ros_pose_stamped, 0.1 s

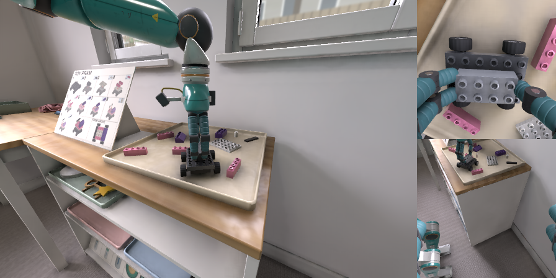R 363 -304 294, 22 82 -52, 97 -23 5, 126, tips 0 -75 146, 12 74 147, -12 74 147. L 403 273 64, 0 0 -100, 68 73 0, 57, tips 0 37 145, 12 -37 146, -12 -37 146. Base. Head 38 22. Camera 171 57 212, 73 57 -37, 62 -79 0
right_pose: {position: {x: 0.3629, y: -0.3036, z: 0.2944}, orientation: {x: -0.677, y: -0.549, z: -0.396, w: 0.287}}
right_gripper: {position: 0.1261}
right_thumb: {thumb_x: 0.0000, thumb_y: -0.0749, thumb_z: 0.1456}
right_index: {index_x: 0.0115, index_y: 0.0736, index_z: 0.1467}
right_middle: {middle_x: -0.0115, middle_y: 0.0736, middle_z: 0.1467}
left_pose: {position: {x: 0.4033, y: 0.2728, z: 0.0639}, orientation: {x: 0.365, y: 0.931, z: -0.002, w: 0.000}}
left_gripper: {position: 0.0570}
left_thumb: {thumb_x: 0.0000, thumb_y: 0.0368, thumb_z: 0.1450}
left_index: {index_x: 0.0115, index_y: -0.0372, index_z: 0.1462}
left_middle: {middle_x: -0.0115, middle_y: -0.0373, middle_z: 0.1462}
base: {forward: 0.0000, left: 0.0000, turn_left: 0.000}
head: {pan: 0.664, tilt: 0.384}

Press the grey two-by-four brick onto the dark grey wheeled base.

right_pose: {position: {x: 0.3640, y: -0.3033, z: 0.2942}, orientation: {x: -0.678, y: -0.549, z: -0.396, w: 0.287}}
left_pose: {position: {x: 0.4033, y: 0.2728, z: 0.0489}, orientation: {x: 0.365, y: 0.931, z: 0.000, w: -0.001}}
left_gripper: {position: 0.0420}
left_thumb: {thumb_x: 0.0000, thumb_y: 0.0057, thumb_z: 0.1360}
left_index: {index_x: 0.0115, index_y: -0.0110, index_z: 0.1406}
left_middle: {middle_x: -0.0115, middle_y: -0.0121, middle_z: 0.1408}
base: {forward: 0.0000, left: 0.0001, turn_left: 0.000}
